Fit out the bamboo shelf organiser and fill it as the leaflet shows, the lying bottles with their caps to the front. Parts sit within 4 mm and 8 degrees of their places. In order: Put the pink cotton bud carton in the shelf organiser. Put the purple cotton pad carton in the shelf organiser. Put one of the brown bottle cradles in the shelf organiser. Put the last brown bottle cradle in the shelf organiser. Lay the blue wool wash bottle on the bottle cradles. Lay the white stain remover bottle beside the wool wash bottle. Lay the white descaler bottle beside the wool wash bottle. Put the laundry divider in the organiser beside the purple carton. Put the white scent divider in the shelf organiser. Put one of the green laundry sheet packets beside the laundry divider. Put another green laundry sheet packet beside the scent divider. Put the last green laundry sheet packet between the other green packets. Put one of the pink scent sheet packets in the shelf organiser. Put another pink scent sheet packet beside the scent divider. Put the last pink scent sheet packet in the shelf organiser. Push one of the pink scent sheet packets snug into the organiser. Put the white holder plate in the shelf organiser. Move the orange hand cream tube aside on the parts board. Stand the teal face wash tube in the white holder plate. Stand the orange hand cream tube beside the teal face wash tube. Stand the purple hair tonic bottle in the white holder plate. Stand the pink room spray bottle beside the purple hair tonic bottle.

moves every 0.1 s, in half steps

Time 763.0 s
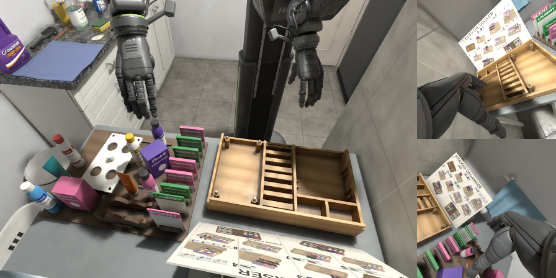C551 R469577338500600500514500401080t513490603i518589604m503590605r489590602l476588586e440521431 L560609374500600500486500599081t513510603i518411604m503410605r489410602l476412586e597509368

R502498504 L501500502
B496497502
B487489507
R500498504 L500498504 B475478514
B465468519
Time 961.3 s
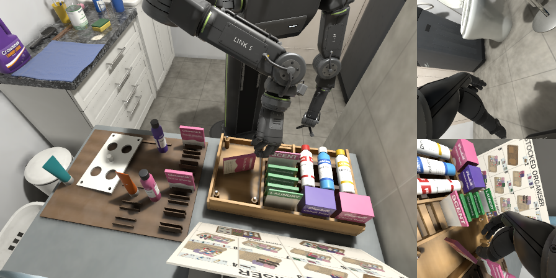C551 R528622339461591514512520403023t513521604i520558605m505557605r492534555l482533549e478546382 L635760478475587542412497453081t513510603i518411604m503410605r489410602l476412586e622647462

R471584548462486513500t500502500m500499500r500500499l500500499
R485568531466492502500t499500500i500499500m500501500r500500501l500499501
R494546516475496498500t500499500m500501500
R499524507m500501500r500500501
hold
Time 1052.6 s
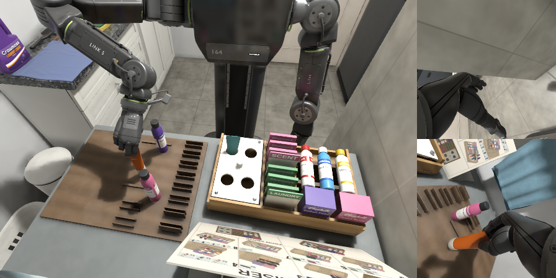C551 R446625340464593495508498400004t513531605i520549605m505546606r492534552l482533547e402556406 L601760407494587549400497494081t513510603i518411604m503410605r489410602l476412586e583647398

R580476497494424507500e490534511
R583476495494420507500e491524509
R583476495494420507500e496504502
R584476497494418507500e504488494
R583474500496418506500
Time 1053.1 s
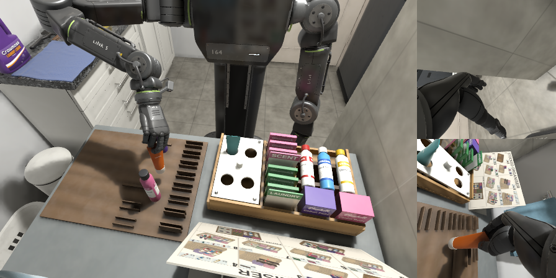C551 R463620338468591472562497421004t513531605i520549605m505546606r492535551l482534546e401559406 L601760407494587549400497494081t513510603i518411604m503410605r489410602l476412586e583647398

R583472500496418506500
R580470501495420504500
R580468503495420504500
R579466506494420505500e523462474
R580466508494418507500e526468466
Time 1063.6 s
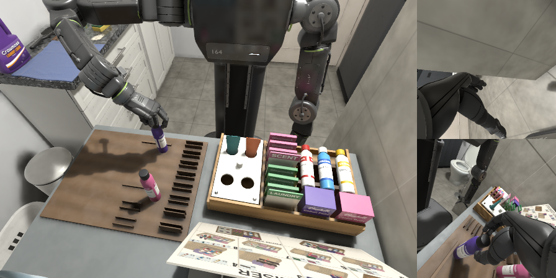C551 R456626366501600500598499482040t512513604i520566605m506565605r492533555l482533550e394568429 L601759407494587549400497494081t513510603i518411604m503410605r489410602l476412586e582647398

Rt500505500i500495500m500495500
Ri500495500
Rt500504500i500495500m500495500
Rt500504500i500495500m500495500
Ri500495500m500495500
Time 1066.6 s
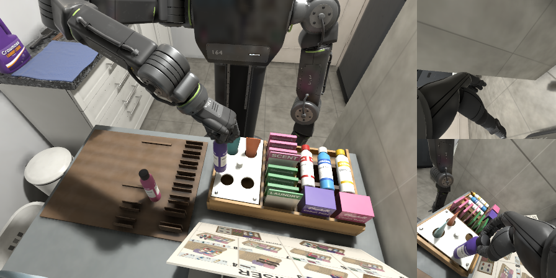C551 R506603330500600500598500481017t512523604i520552605m506552605r491536547l482535543e424547379 L601760407494587549400497494081t513510603i518411604m503410605r489410602l476412586e584647398

R539528474499502498500
R518538487
R505530496
hold
hold
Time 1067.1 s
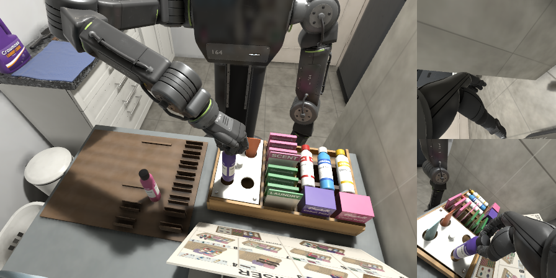C551 R510608327501600500598499480017t512523604i520552605m506552605r491536547l482535543e429550374 L601760407494587549400497494081t513510603i518411604m503410605r489410602l476412586e583647398

R499500503498500501500
hold
hold
R501500502498500501500
R501504502496500502500
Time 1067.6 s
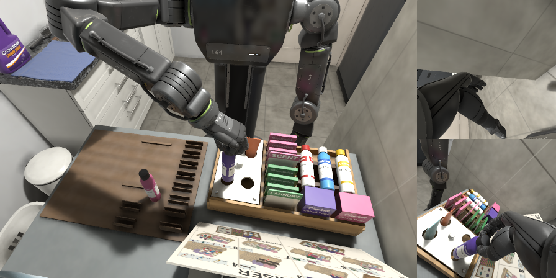C551 R510609327500600499598500480017t512523604i520552605m506552605r491536547l482535543e429549374 L601760407494587549400497494081t513510603i518411604m503410605r489410602l476412586e583647398

R502510504
R500514504
R499518503
R499518503
hold
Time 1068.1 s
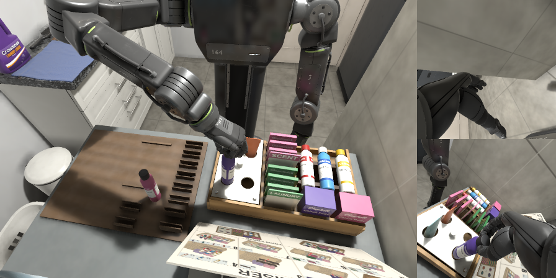C551 R510612327500600498598500480017t512523604i520552605m506552605r491536547l482535543e429550374 L601760407494587549400497494081t513510603i518411604m503410605r489410602l476412586e583647398

R501506502
hold
hold
hold
R499510503
R499524503
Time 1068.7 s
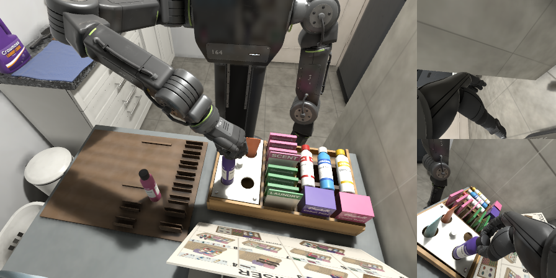C551 R510613327500600498598500480017t512523604i520552605m506552605r491536547l482535543e429551374 L601760407494587549400497494081t513510603i518411604m503410605r489410602l476412586e583647398

R499538503501500502500
R501540502e507514490
R501540502e508516490
R501538502e506512493
R499530503
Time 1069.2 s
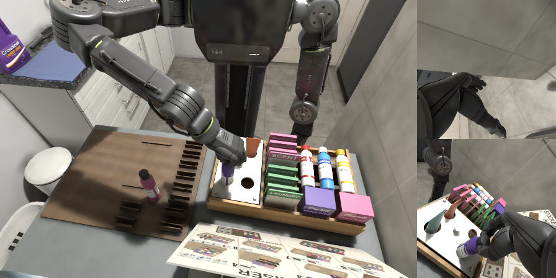C551 R510622327499600499598501480017t512523604i520552605m506552605r491536547l482535543e430554372 L601760407494587549400497494081t513510603i518411604m503410605r489410602l476412586e583647398

R499520503t502518494
R499510503
Rt502514496i499494498m499493497
Rt500505499i500498499m500498499
Rt500499500i500501500m500501500
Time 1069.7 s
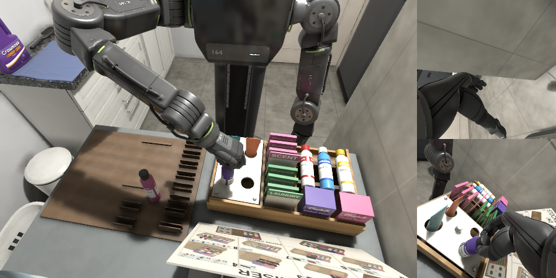C551 R509625327499600498598501480017t513523604i520553605m505553605r491536547l482535543e430556371 L601760407494587549400497494081t513510603i518411604m503410605r489410602l476412586e583647398

Rt500498500i500501500
Rt500498500i500502500m500502500
R501500502t500498500i500502500m500503500
Rt500495500i500507500m500508500r500499501l500499501
Rt500494500i500508500m500508500r500498503l500500502
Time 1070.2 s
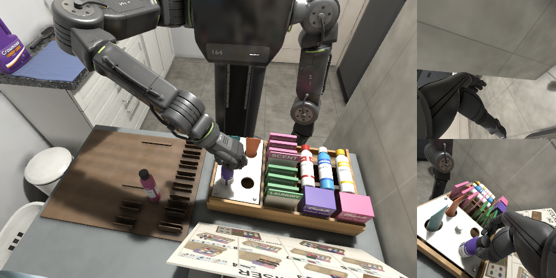C551 R509625327499600499598501480028t512518604i520558605m506559605r491535547l481535543e431556371 L601760407494587549400497494081t513510603i518411604m503410605r489410602l476412586e583647398

Rt500496500r500499505l500499503
Rt500499500l501498505
R499496503r500500502
R499478503r500500502l500500502
R496458502t500498500i500503500m500503500l500500501
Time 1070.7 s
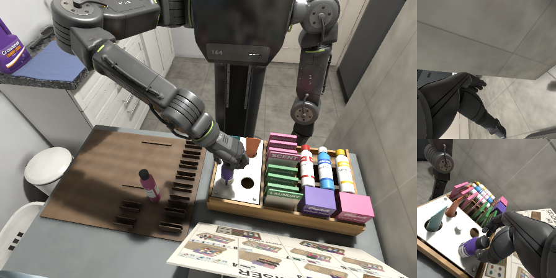C551 R509623327499600498598501480035t512515604i520563605m506563605r491534553l482533548e430555372 L601760407494587549400497494081t513510603i518411604m503410605r489410602l476412586e583647398

R485448500500502500500r500500502l500500501
R467454500500504500500l501499502
R437468496502508499500r500500502
R407484494502512499500e445502544
R386492490502514499500e438508552
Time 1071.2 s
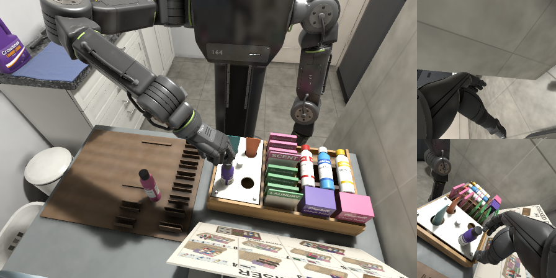C551 R498616326499600499597501475039t512514604i520565605m506566605r491534555l482533550e424553377 L601760407494587549400497494081t513510603i518411604m503410605r489410602l476412586e583647398

R375496491500516500500e438512557
R373496491500516500500e438518561
R373496491500516500500e445520558
R372496490500516500500e452518555 Le500500500
R377496490502516499500
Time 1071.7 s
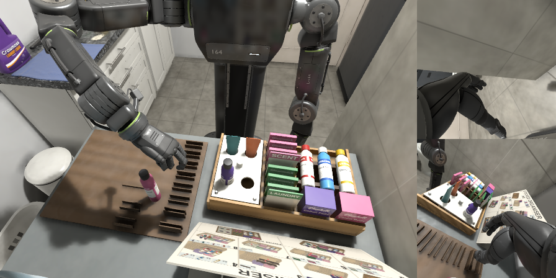C551 R471615323500600499593500464039t512514604i520565605m506566605r491534555l482533550e410557390 L601759407494587549400497494081t513510603i518411604m503410605r489410602l476412586e582647398

R388502491503514501500
R409506493501512502500
R441520496501508502500
R469528499
R489524500
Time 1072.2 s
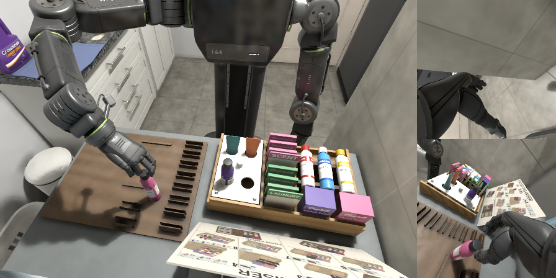C551 R455619322500600500591500457039t512514604i520565605m506566605r491534555l482533550e405561396 L601760407494587549400497494081t513510603i518411604m503410605r489410602l476412586e583647398

hold
R501502502
hold
hold
R503512501
R503526501e503506492
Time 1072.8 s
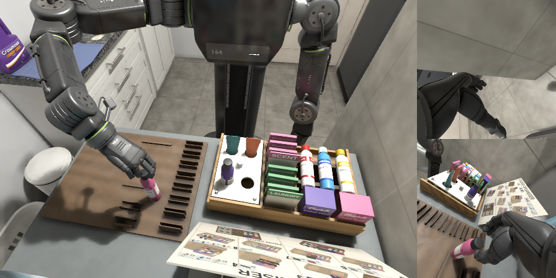C551 R455621322500600500590500457039t512514604i520565605m506566605r491534555l482533550e405562396 L601760407494587549400497494081t513510603i518411604m503410605r489410602l476412586e583647398

R503536501e503510492 Le499500498
R503534501e503510492
R503522501e502510495
Re501506497
R501502502
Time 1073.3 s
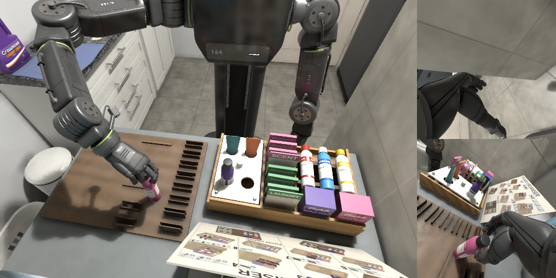C551 R455626321500600500590500457039t512514604i520565605m506566605r491534555l482533550e406564395 L601760407494587549400497494081t513510603i518411604m503410605r489410602l476412586e583647398

Rt501503500i500497500m500497500
Rt501505500i500495500m500495500
hold
Rt500504500i500495500m500495500
Rt500504500i500495500m500495500
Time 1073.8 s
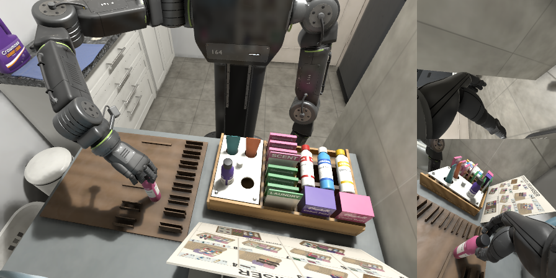C551 R455626321500600500590500457028t513519604i520559605m506560605r491534555l482533550e406564395 L601760407494587549400497494081t513510603i518411604m503410605r489410602l476412586e583647398

Ri500495500m500495500
Rt500504500i500495500m500495500
Rt500504500i500495500m500495500
Rt500504500i500495500m500495500
Rt500499500i499500500m500495500
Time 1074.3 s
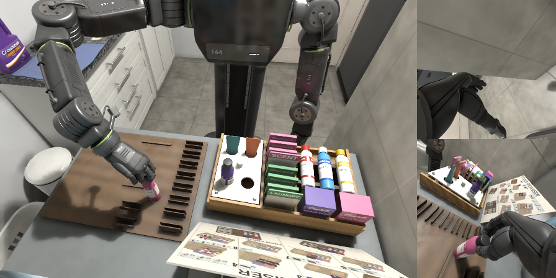C551 R455626321500600500590500457019t513522605i520554606m506553606r491534555l482533550e406564395 L601760407494587549400497494081t513510603i518411604m503410605r489410602l476412586e583647398

Rt500506499i499497499m499498499l500500499
Rt501514496i499495498m499496497r500500498l500500498
R501496502t501515496l501500498
R502482504496500500500m500495498r500500498l501500498
R505464502491500500500i499493498m500494498r500500498l501500498
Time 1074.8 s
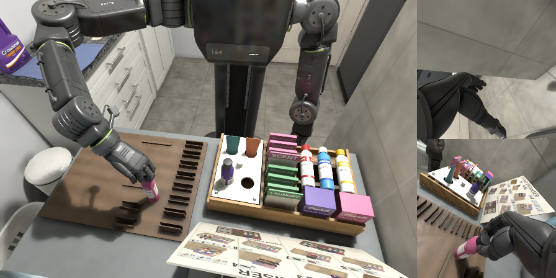C551 R455625321500600499590500457017t513524604i520554605m505553605r491534553l483533548e406564395 L601760407494587549400497494081t513510603i518411604m503410605r489410602l476412586e583647398

R517452494485500500500i499492498m500493498r500500498
R533446481483500501500r500500498l500500498
R559444460486500502500t501514496i499491498m500493497r500500498l500500498e526468466
R580444444t501516495i499491497m500492496r500500498e545466440
R596444430497500499500t501518495i498490497r500500498l500500498e562464424
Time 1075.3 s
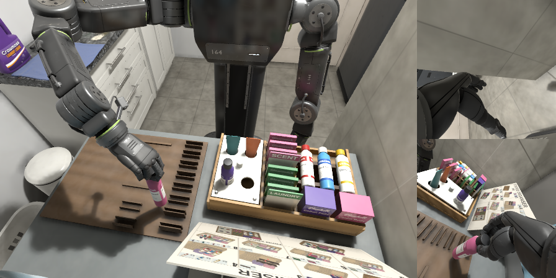C551 R465614314499599490590496458016t513523604i520553605m506552605r492534550l482533545e408559392 L601759407494587549400497494081t513510603i518411604m503410605r489410602l476412586e583647398

R602444430r500501498l500501498e571470420
R604442433498502496500i498491497m499492497e575470424 Le498500501
R605438441498502496500t502518494r500501498e579472431
R609436459498502496500e576468444
R614432479e571462457
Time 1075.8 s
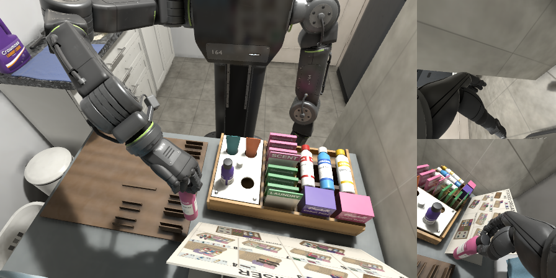C551 R488602301501600491590495457016t513524604i520553605m505553605r492535548l482534544e424552377 L601760407494587549400497494081t513510603i518411604m503410605r489410602l476412586e583647398

R613430506498502496500e559452475
R609430532
R600432556
R595438574500500496500
R589456585e524438520
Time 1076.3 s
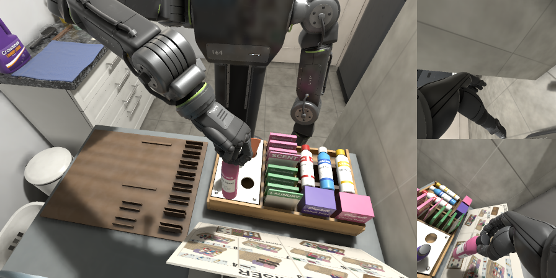C551 R510588310503599490590493456016t513524604i520553605m505553605r492535547l482534544e434540375 L601760407494587549400497494081t513510603i518411604m503410605r489410602l476412586e584647397

R583478587503502497500
R572520577506502499500
R558560561510500502500
R537594538513500505500
R520606520513500505500e529526467
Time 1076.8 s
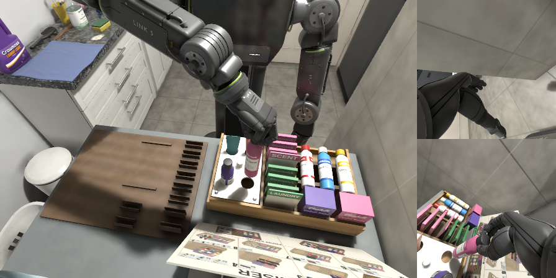C551 R523597324502600496589497455016t513524604i520553605m505553605r492535547l482534544e441533376 L601760407494587549400497494081t513510603i518411604m503410605r489410602l476412586e583647397

R507596510511500504500e522528470
R502572505e516524477 Le496500502
R500540504503500501500e508516488
hold
hold
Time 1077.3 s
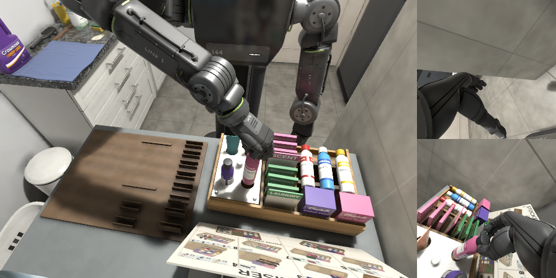C551 R524609324500600500589500455016t513524604i520553605m505553605r492535547l482534544e444537371 L601760407494587549400497494081t513510603i518411604m503410605r489410602l476412586e583647398

hold
hold
hold
R497498503
hold
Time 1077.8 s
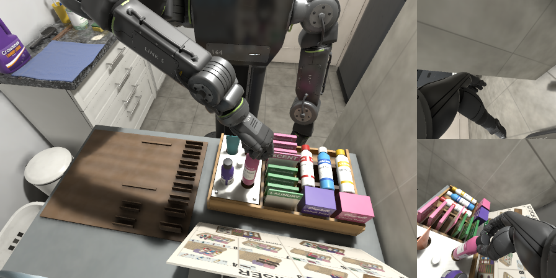C551 R524609324500600500589500455016t513524604i520553605m505553605r492535547l482534544e444537371 L601760407494587549400497494081t513510603i518411604m503410605r489410602l476412586e583647398

hold
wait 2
R498504501499500498500t501517495i499490497r500501499l500501499
R497512499
R497520499
R500522500
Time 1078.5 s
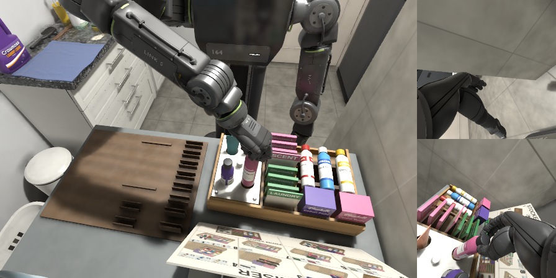C551 R523611324501600500589499455016t512524604i521553605m505552605r492536547l482535543e444538371 L601760407494587549400497494081t513510603i518411604m503410605r489410602l476412586e583647398

R501516502
hold
hold
hold
hold
R499500503
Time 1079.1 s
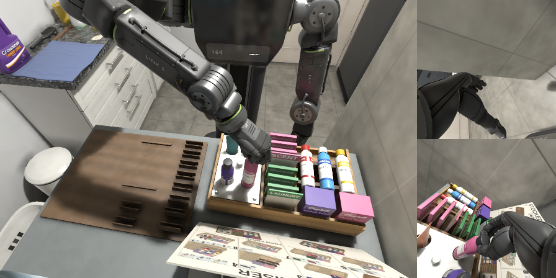C551 R523613324501600499589499455016t512524604i521553605m505552605r492536547l482535543e444539370 L601760407494587549400497494081t513510603i518411604m503410605r489410602l476412586e583647398

R499506503
R499516503502500499500
R501524502
R501528502
R499532503
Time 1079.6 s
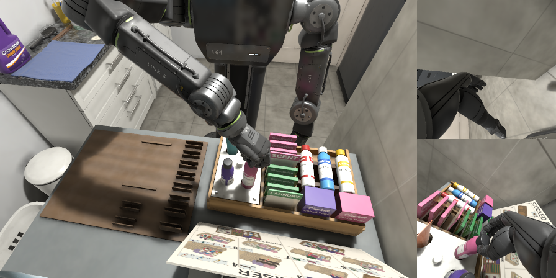C551 R523617324501600500589499455016t512524604i521553605m505552605r492536547l482535543e445541369 L601760407494587549400497494081t513510603i518411604m503410605r489410602l476412586e583647398

R499530503e509508491
R500520504 Le498500501
hold
hold
hold
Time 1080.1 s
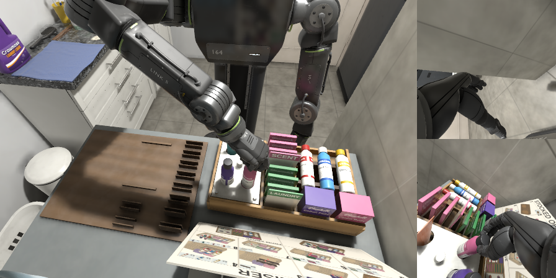C551 R523621324501600500589499455016t512524604i521553605m505552605r492536547l482535543e446542368 L601760407494587549400497494081t513510603i518411604m503410605r489410602l476412586e583647398

hold
R500510500497500499500
R500522500
R500526500
R498520501
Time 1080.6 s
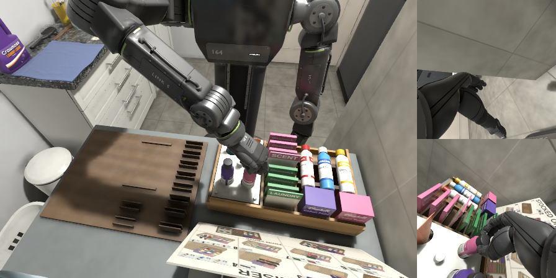C551 R523624324502600499589498455016t512524604i521553605m505552605r492536547l482535543e447543367 L601760407494587549400497494081t513510603i518411604m503410605r489410602l476412586e583647398

R499510503t503518494i498490496
Rt502513496i498492498m500494498
R500504504t501505499i499497499m500498499
Rt500499500i500501500m500501500
Rt500499500i500501500m500501500
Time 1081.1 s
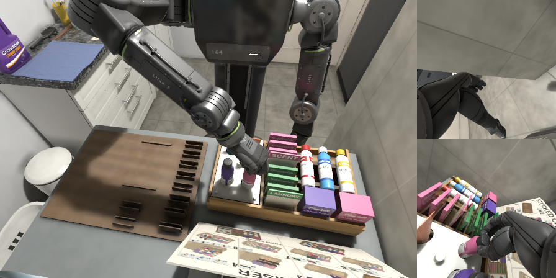C551 R523625324502600499589498455019t512522605i520554605m505554605r492536547l482535543e447544367 L601760407494587549400497494081t513510603i518411604m503410605r489410602l476412586e583647398

R499504503t500498500i500502500m500502500
Rt500498500i500502500m500503500
Rt500495500i500507500m500507500r500499501l500500501
Rt501494500i500508500m500508500r500498503l500499503
Rt501496500i500506500r500499505l500499505
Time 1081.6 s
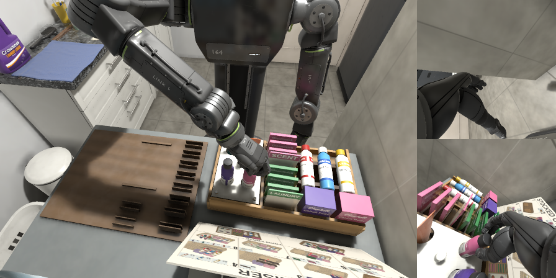C551 R523626324502600499589498455032t512517604i520562605m505561605r492534549l482534544e447544367 L601760407494587549400497494081t513510603i518411604m503410605r489410602l476412586e583647398

hold
R499496503r500500502l500500502
R499478503r500500503l500500501
R499456503t500498500i500502500m500502500l500500501
R500430500t500492500i500508500m500507500e483478516
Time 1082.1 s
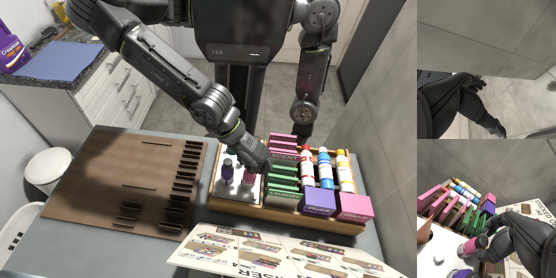C551 R523621324502600499589498455036t513515604i520564605m505564605r492534554l481534548e446543368 L601760407494587549400497494081t513510603i518411604m503410605r489410602l476412586e583647398

R498414495t500487500i500513500m500513500r500500502l501499502e482476519
R493410475t500483500i500516500m500516500
R489420450t500482499i499517499m500518500l501500501
R484440426t500485498m500515499l500500501
R483462413i499507499
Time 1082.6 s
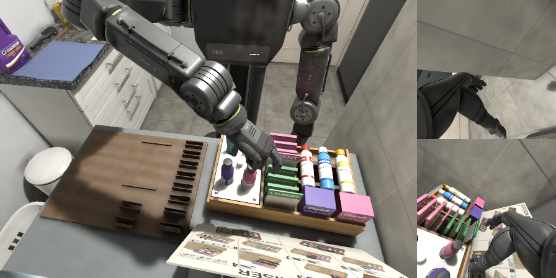C551 R522605315502600499589498455080t513492604i520586605m505588605r492534555l482533550e443542369 L601760407494587549400497494081t513510603i518411604m503410605r489410602l476412586e583647398

R484478422t500496499i500504499m500504500e520536476
R486486440 Le496500502
R491492467
R496496486
hold
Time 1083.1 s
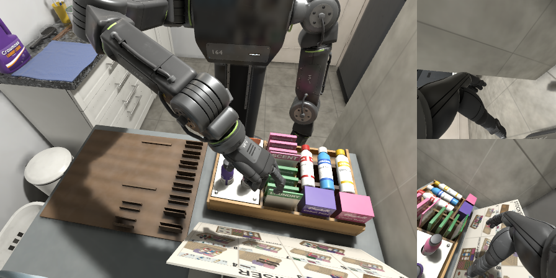C551 R520603304502600500589498455080t513489603i520589604m505590605r492534555l482533550e446548366 L601760407494587549400497494081t513510603i518411604m503410605r489410602l476412586e583647398

hold
hold
hold
hold
hold
